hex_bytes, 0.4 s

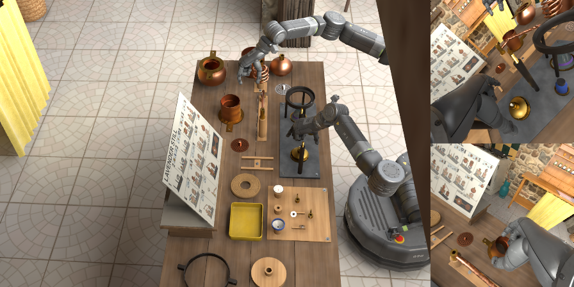R 60 1405 1564, -1 96 -26, -100 -3 -8, 34, tips 15 13 124, 15 81 126, 6 43 75, -10 40 66, -21 39 60. L 260 1519 1344, -3 100 1, 94 4 -34, 71, tips 15 12 123, 15 -105 124, 6 -44 75, -10 -41 66, -22 -39 59. Base. Camera 1636, -4 75 66, 100 5 0

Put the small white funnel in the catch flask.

800800800800800800A3E8008008008008008008008008008008008008008008007217FA5D88237FC7C98898016F98107FA8DF80D800800800800800800800800800800800800
